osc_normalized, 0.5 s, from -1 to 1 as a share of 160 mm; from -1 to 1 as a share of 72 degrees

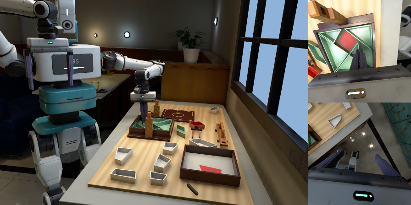R 401 -183 323, 0 0 -100, 0 -100 0, 128. L 341 299 54, 6 6 -100, -74 -67 -8, 2. Base. Camera 1326 -443 519, -75 61 -27, 62 78 4

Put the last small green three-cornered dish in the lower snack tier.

[0.000, 0.000, 0.000, 0.000, 0.000, 0.000, -1.00, 0.000, -0.004, -0.057, 0.000, 0.000, 0.000, 0.80, 0.000, 0.000, 0.000]
